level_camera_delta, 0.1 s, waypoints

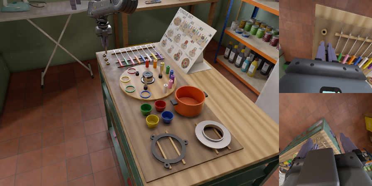R -403 417 1341, 0 100 0, 4 0 100, 94. L -223 630 1210, 0 100 0, 94 0 34, 11. Base. Camera 735, 0 65 76, 100 0 0

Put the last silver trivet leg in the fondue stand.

R501500499 L570489424500500500489 B500500500
